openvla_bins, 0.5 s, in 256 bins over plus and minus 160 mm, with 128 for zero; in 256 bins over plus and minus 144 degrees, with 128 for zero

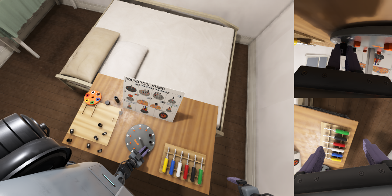R 401 429 576, 0 36 93, 12 93 -36, 94. L -11 366 901, 61 -35 71, -69 -67 26, 17. Base. Camera 1010, 0 -36 -93

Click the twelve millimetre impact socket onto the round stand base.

128 128 128 128 128 128 255 128 130 132 128 129 130 0 128 128 128
